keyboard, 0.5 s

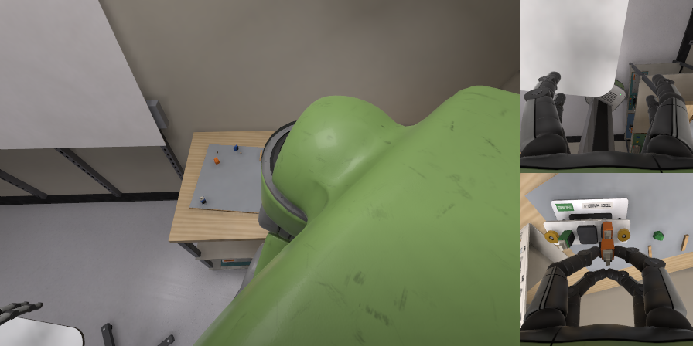R 228 592 447, 11 97 24, -91 0 42, 16, tips 18 -15 146, 18 16 146, -18 5 142, -18 -6 142. L -581 588 -70, 0 100 0, 5 0 100, 126, tips 18 74 147, 18 -74 147, -18 -74 147, -18 74 147. Base. Head -56 55. Camera 789, 0 82 57, 100 0 0

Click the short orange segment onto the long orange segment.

R> a1 f19 x15
